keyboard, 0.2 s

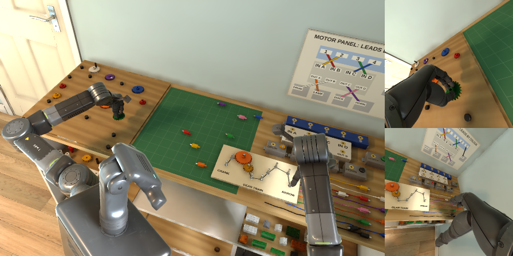R 362 733 541, 0 100 0, 75 0 67, 96, tips 15 -12 123, 21 106 124, 4 106 125, -13 107 122, -28 104 102. L -292 969 1015, 0 100 0, -14 0 -99, 9, tips 15 -33 124, 24 -57 125, 6 -57 125, -10 -41 57, -21 -41 52. Base. Camera 1058, 3 72 69, 100 -4 0

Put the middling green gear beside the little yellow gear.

L> d47 r5 s9 e3 x9 little 0 -1 -1
